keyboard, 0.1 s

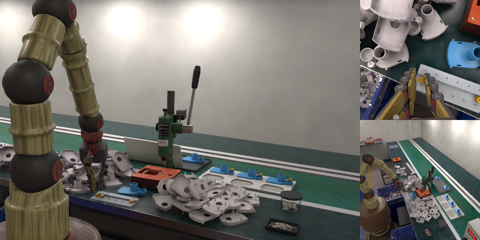R -290 548 1449, 0 95 32, 100 0 -1, 17. Base. Camera 596, 1 20 98, 100 -3 0

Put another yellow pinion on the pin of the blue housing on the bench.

> f4
